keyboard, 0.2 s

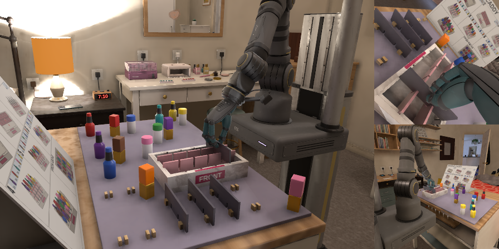R 86 293 727, 4 100 3, -90 5 -44, 0, tips 13 33 104, 18 45 104, 4 45 104. Base. Camera 377, 1 32 95, 100 -2 0

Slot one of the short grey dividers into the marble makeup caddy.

> d1 f3 w1
